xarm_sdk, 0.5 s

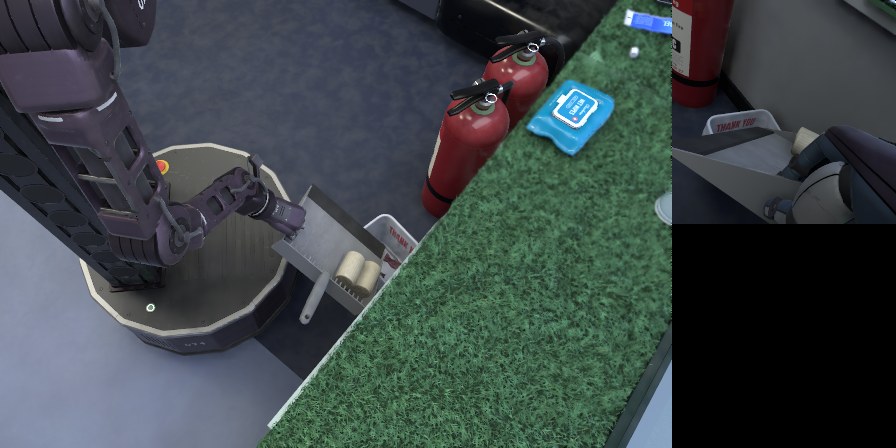R 258 -62 372, -1 23 -97, 92 -37 -10, 0, tips 14 32 103, 18 44 105, 4 39 104, -11 36 101, -23 43 91. Camera 305 -571 1361, 4 44 -90, 100 -10 0
arm.set_servo_cartesian([258.1, -62.0, 372.0, -174.3, -12.3, 66.6])
arm.set_gripper_position(0)
arm.move_thumb(13.6, 32.1, 103.4)
arm.move_index(17.6, 43.5, 105.4)
arm.move_middle(3.7, 39.2, 103.7)
arm.move_ring(-11.0, 35.7, 100.6)
arm.move_little(-23.3, 42.8, 91.0)

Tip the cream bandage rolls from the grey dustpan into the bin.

arm.set_servo_cartesian([268.2, -54.8, 360.7, -173.9, -4.2, 61.1])
arm.move_thumb(7.4, 61.8, 86.3)
arm.move_index(15.6, 24.4, 95.6)
arm.move_middle(4.2, 29.2, 96.7)
arm.move_ring(-9.0, 30.7, 97.6)
arm.move_little(-22.7, 43.0, 91.0)
